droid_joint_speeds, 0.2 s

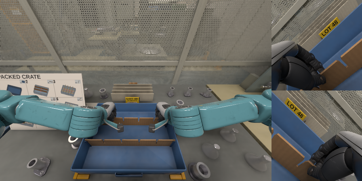R joints 88 40 -94 141 37 -97 99, 408 -116 948, 8 0 -100, 100 1 8, 0, tips 15 39 124, 23 53 125, 6 53 125. L joints 87 39 -92 141 36 -99 99, 407 116 949, 8 0 -100, -100 -1 -8, 0, tips 15 -41 124, 24 -54 125, 6 -55 125. Torso joints 288. Base. Head 0 41. Camera 160 0 1350, 75 0 -66, 0 -100 0

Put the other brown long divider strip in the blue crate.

[-0.13, 0.01, -0.15, -0.07, -0.24, 0.09, 0.02, 1.00, -0.006, 0.001, 0.003, 0.005, 0.007, 0.004, 0.000, 0.000, 0.000, -0.14, -0.01, -0.14, -0.07, -0.24, 0.08, 0.02, 1.00, 0.000, 0.000, 0.000, 0.000, 0.000, 0.000, 0.000, 0.000, 0.000, 0.000, 0.000, 0.000, 0.00, 0.00, 0.00]
